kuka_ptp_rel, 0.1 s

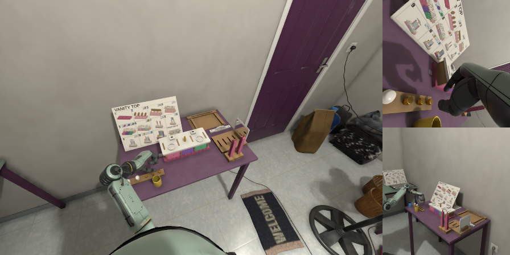R joints -19 12 104 -56 -96 29, 595 -22 88, -8 -51 -86, 82 -53 24, 14, tips 20 33 149, 21 79 150, 8 52 90, -14 48 80. Torso joints 580. Base. Head -23 43. Camera 106 -33 805, 67 -29 -69, -40 -92 0

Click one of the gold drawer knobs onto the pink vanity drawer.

PTP_REL {A1 -1.56, A2 0.88, A3 -1.70, A4 -0.96, A5 -0.77, A6 -2.24}
GRIP(14.0)
